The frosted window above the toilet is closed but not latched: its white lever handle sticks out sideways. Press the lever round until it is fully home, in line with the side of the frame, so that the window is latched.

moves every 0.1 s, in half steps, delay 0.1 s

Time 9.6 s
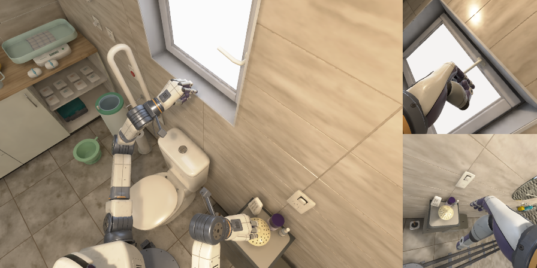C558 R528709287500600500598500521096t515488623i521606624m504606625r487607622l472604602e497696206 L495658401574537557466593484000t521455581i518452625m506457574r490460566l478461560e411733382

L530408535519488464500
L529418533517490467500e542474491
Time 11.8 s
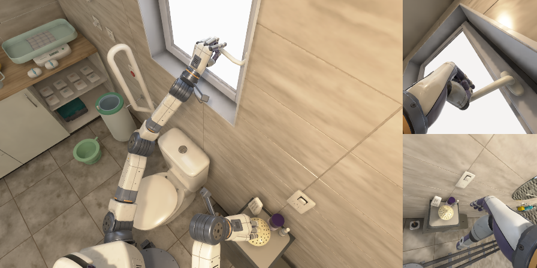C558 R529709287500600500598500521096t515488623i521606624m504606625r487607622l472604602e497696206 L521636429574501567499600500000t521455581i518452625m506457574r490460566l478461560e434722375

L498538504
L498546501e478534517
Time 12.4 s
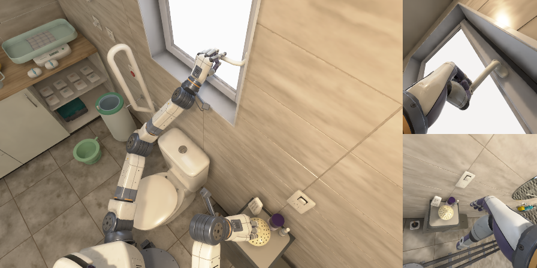C558 R528709287500600500598500521096t515488623i521606624m504606625r487607622l472604602e497696206 L522649429574500567500600500000t521455581i517448626m506457574r490460566l478461560e428731380

L522552479i501505499e484520508
L527546472i501507498e489512505
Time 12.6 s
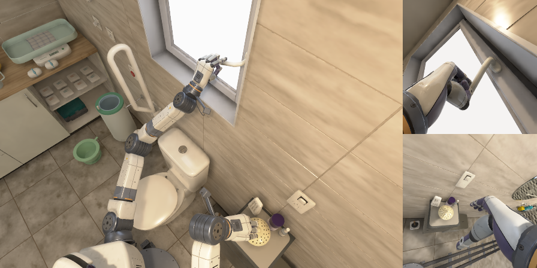C558 R528709287500600500598500521096t515488623i521606624m504606625r487607622l472604602e497696206 L524654427574500568500600500000t521455581i517448626m506457574r490460566l478461560e427733381

L529540471e494506502
L531534470i501508497e500500500
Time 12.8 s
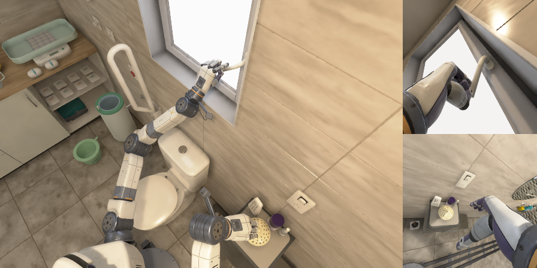C558 R528709287500600500598500521096t515488623i521606624m504606625r487607622l472604602e497696206 L526658424574500568500600500000t521455581i517450625m506457574r490460566l478461560e426734381

L532528469e502494499
L531520470e503490498
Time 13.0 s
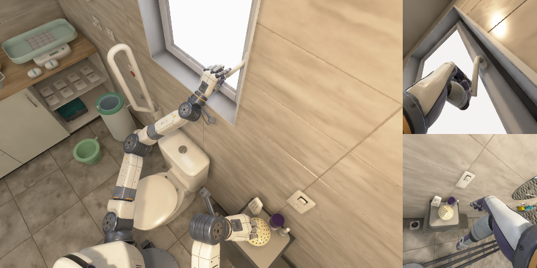C558 R528709287500600500598500521096t515488623i521606624m504606625r487607622l472604602e496696207 L528661422574500568500600500000t521455581i517452625m506457574r490460566l478461560e426734381

L528514470e505488497
L526510474e507488496
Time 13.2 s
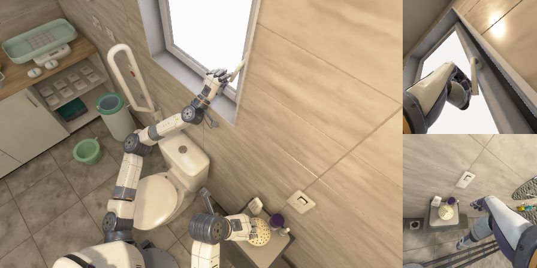C558 R528709288500600500598500521096t515488623i521606624m504606625r487607622l472604602e497696206 L531663419574500568500600500000t521455581i517453624m506457574r490460566l478461560e426733380

L522508476e507488496
L518506481e505488497
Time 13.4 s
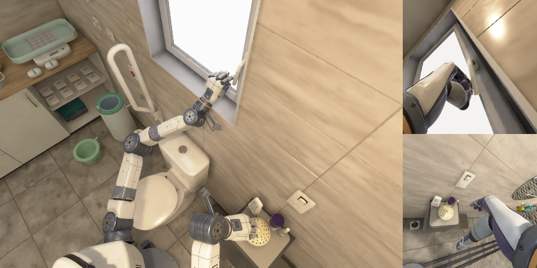C558 R528709287500600500598500521096t515488623i521606624m504606625r487607622l472604602e497696206 L533664417574500568500600500000t521455581i517453624m506457574r490460566l478461560e427732380

L516504485e505490497
L512502490i501504499e503492498
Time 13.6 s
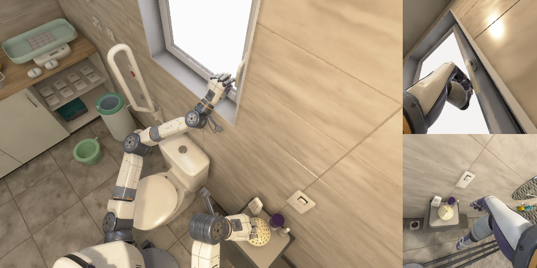C558 R528709287500600500598500521096t515488623i521606624m504606625r487607622l472604602e497696206 L534664416574500568500600500000t521455581i517454624m506457574r490460566l478461560e427731380

hold
Li501505498
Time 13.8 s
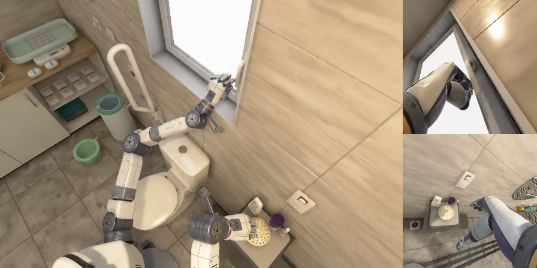C558 R528709288500600500598500521096t515488623i521606624m504606625r487607622l472604602e497696206 L534664416574500568500600499000t521455581i517453624m506457574r490460566l478461560e427730380

L512502490
hold
L506502494
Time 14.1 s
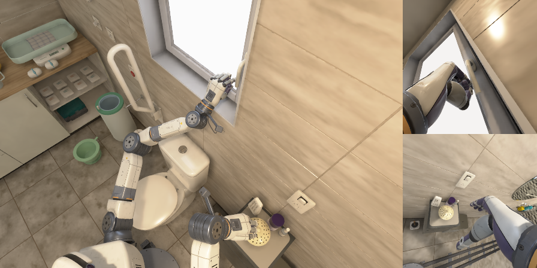C558 R528709288500600500598500521096t515488623i521606624m504606625r487607622l472604602e497696206 L534664416574500568500600499000t521455581i517454624m506457574r490460566l478461560e427730380

L495502503e487498502
L479502512e473498503
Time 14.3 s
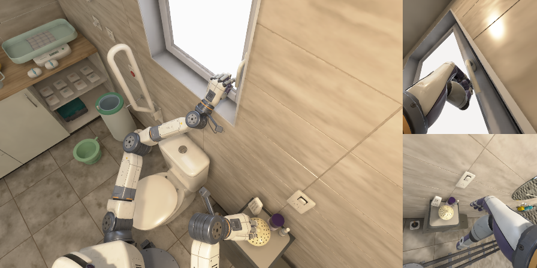C558 R528709288500600500598500521096t515488623i521606624m504606625r487607622l472604602e497696206 L534664416574500567500600500000t521455581i518454624m506457574r490460566l478461560e426730380

L458500516i500502499
L437502513i499497501
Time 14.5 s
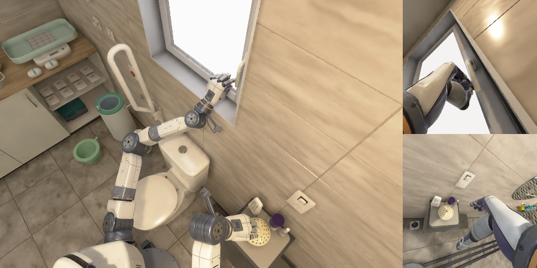C558 R529710287500600500598500520096t515488623i521606624m504606625r487607622l472604602e497696206 L532665417574500567500600500000t521455581i518457622m506457574r490460566l478461560e422731380

L426504501i499495502
L422506487
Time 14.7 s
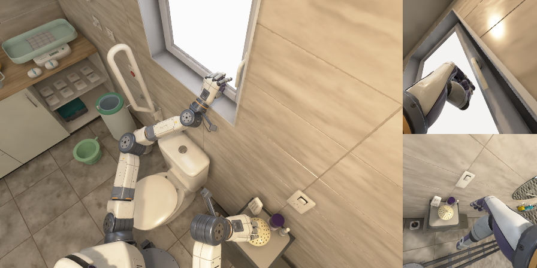C558 R529709287500600500598500521096t515488623i521606624m504606625r487607622l472604602e496696207 L525665418574500567500600500000t521455581i518456623m506457574r490460566l478461560e416734382

L423506474
L425508466
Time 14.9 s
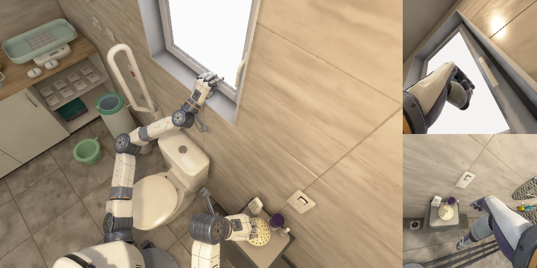C558 R528709288500600500598500521096t515488623i521606624m504606625r487607622l472604602e496696207 L516666416574500567500600500000t521455581i517453624m506457574r490460566l478461560e410738382

L424510461
L422512458
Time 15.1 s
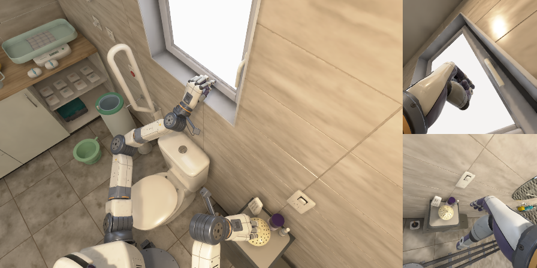C558 R529709287500600500598500521096t515488623i521606624m504606625r487607622l472604602e496696207 L509666412574500567500600500000t521455581i517453624m506457574r490460566l478461560e405742383

L422512458
L428512459
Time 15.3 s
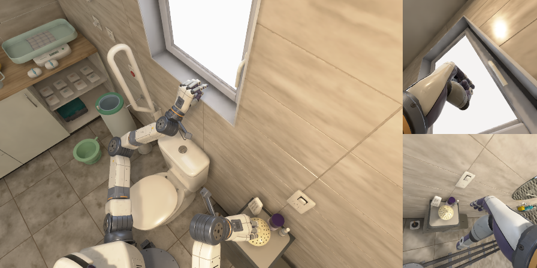C558 R528709287500600500598500521096t515488623i521606624m504606625r487607622l472604602e496696207 L501668408574500567500600500000t521455581i517453624m506457574r490460566l478461560e401747383

L441510465
L460506476
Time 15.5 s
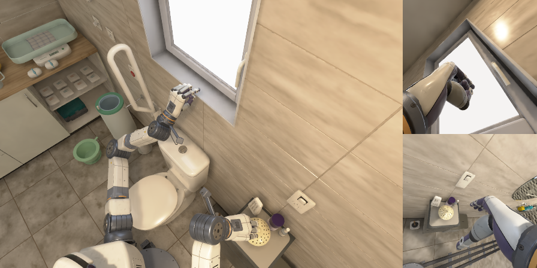C558 R528709287500600500598500521096t515488623i521606624m504606625r487607622l472604602e496696207 L493669404574500567500600500000t521455581i517453624m506457574r490460566l478461560e397752382

L482504488
hold
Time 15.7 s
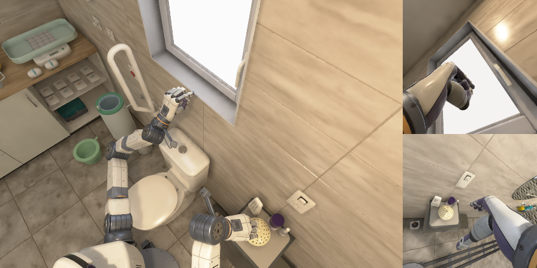C558 R528709287500600500598500521096t515488623i521606624m504606625r487607622l472604602e496696207 L490669401574500567500600500000t521455581i517453624m506457574r490460566l478461560e396753382

hold
L501500502
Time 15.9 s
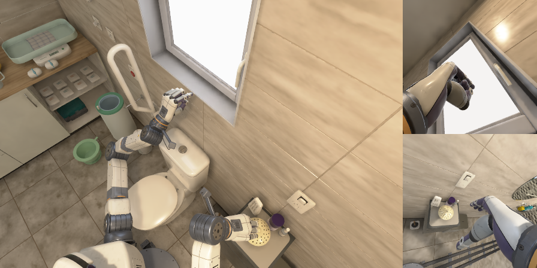C558 R528709287500600500598500521096t515488623i521606624m504606625r487607622l472604602e496696207 L490670401574500567500600500000t521455581i517453624m506457574r490460566l478461560e396753382

hold
hold
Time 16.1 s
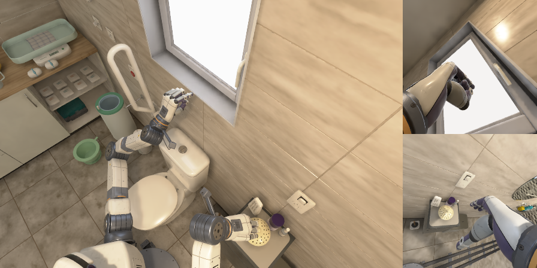C558 R529709287500600500598500521096t515488623i521606624m504606625r487607622l472604602e496696207 L490670401574500567500600500000t521455581i517453624m506457574r490460566l478461560e396753382

hold
hold
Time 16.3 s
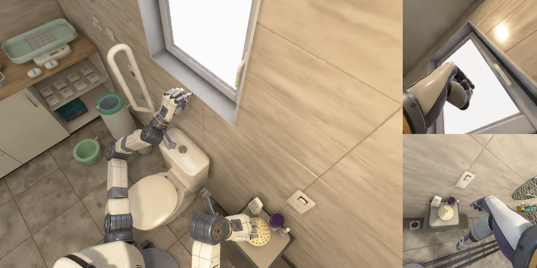C558 R528709287500600500598500521096t515488623i521606624m504606625r487607622l472604602e496696207 L490670401574500567500600500000t521455581i517453624m506457574r490460566l478461560e397753382

hold
hold
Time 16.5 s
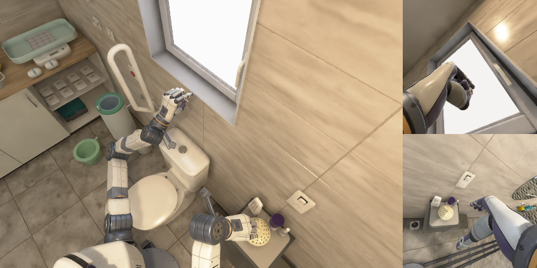C558 R528709287500600500598500521096t515488623i521606624m504606625r487607622l472604602e496696207 L490670401574500567500600500000t521455581i517453624m506457574r490460566l478461560e397753382

hold
hold
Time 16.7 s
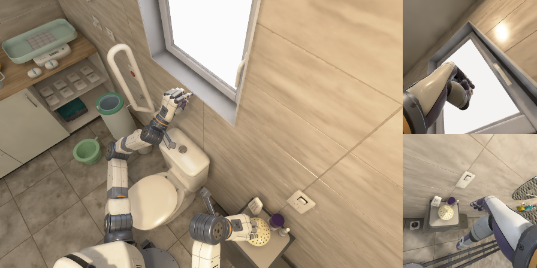C558 R528709287500600500598500521096t515488623i521606624m504606625r487607622l472604602e496696207 L490670401574500567500600500000t521455581i517453624m506457574r490460566l478461560e397753382

done
